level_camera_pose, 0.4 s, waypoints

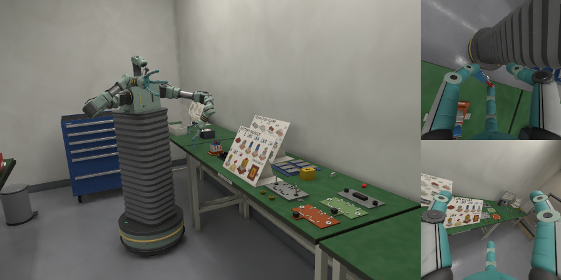R -315 117 1997, 95 7 -30, -30 -3 -95, 142, tips 0 -82 147, 71 41 147, -71 41 147. L -165 546 2324, -58 81 5, -80 -58 14, 53, tips 0 40 146, 28 -16 152, -27 -15 151. Base. Camera 1504, -1 24 97, 100 6 0
R421529749595507470470497405142t500500500i500500500m500500500 L459637831442581505420442514053t500500500i500500500m500500500 B500500500

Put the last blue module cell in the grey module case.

L491626843442577475429436471049t500501501i498501499m503501500
